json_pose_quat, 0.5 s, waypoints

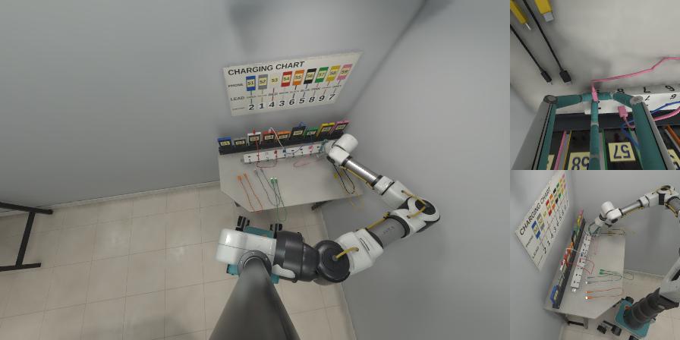R 625 -285 42, 33 11 -94, 21 96 19, 8, tips 0 -10 199, 9 6 199, -10 5 199. Base. Camera 36 2 1080, 35 8 -93, 20 -98 0
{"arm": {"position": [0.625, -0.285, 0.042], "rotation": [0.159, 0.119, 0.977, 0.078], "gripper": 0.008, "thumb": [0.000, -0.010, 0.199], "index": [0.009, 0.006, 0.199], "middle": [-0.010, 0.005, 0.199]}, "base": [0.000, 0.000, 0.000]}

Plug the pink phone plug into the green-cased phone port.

{"arm": {"position": [0.638, -0.268, 0.051], "rotation": [0.150, 0.123, 0.979, 0.061], "gripper": 0.000, "thumb": [0.000, -0.006, 0.198], "index": [0.004, 0.001, 0.198], "middle": [-0.006, 0.004, 0.198]}}
